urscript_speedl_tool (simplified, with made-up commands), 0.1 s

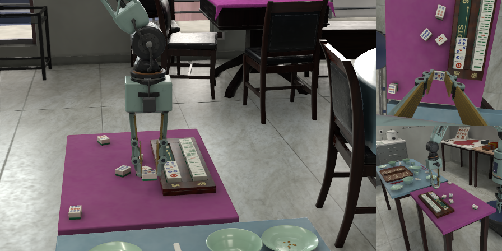R -105 653 1499, -1 100 -1, 99 1 10, 37. Base. Camera 736, 0 34 94, 100 0 0

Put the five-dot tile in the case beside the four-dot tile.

speedl(in_tool([0.209, 0.085, 0.002, 0.00, 0.00, 0.00]), a=5)
rq_move(255)
set_base([0.000, 0.000, 0.00])
